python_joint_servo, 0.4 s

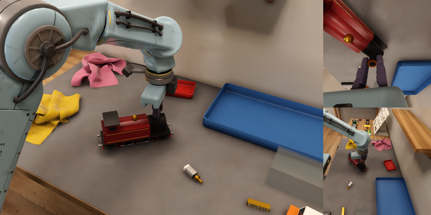R joints 16 28 9 90 -26 73 52, 579 -93 99, 0 -1 -100, 98 21 0, 19. Torso joints 356. Base. Camera 56 -373 563, 70 36 -62, 47 -88 2
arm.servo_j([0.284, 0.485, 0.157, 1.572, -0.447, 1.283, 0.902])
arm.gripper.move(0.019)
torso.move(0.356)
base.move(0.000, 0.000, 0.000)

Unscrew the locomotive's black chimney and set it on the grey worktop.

arm.servo_j([0.398, 0.486, 0.336, 1.597, -0.538, 1.283, 0.109])
arm.gripper.move(0.001)
